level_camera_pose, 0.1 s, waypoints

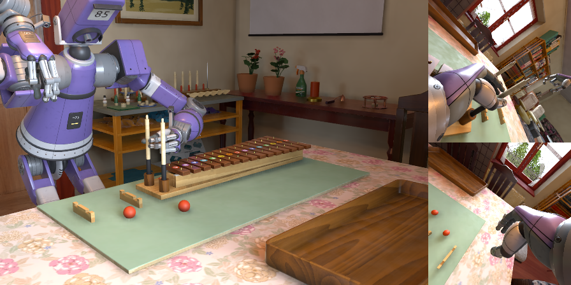R -372 115 945, 0 100 0, 70 0 -71, 43, tips 15 18 125, 24 76 126, 6 77 126, -10 41 66. L -189 290 1238, -73 1 -68, -68 -1 73, 16, tips 15 -32 125, 24 -63 126, 7 -63 125, -10 -43 56. Base. Camera 448, 0 23 97, 100 0 0
R407529486500600500570500429043t500500500i500500500m500500500r500500500 L453573560427501432432499573016t500500500i500500500m500500500r500500500 B500500500

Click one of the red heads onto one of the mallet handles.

R407529486500600500572500430044 L453573560427501432432500573028t500506500i500495500m500495500r500503509
